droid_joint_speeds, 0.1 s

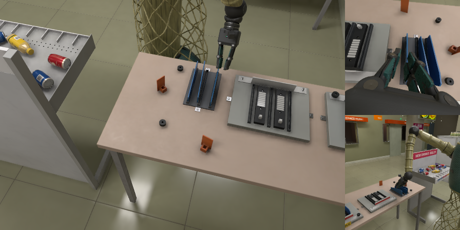R joints 119 11 25 117 -115 -62 -11, 700 -197 125, 44 -48 -76, -83 -54 -14, 20. Torso joints 806. Base. Camera 1289 -841 990, -47 31 -83, 54 84 1

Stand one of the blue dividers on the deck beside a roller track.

[0.01, -0.21, -0.14, 0.12, -0.17, -0.14, -0.28, 0.82, 0.001, 0.000, 0.000, 0.00]
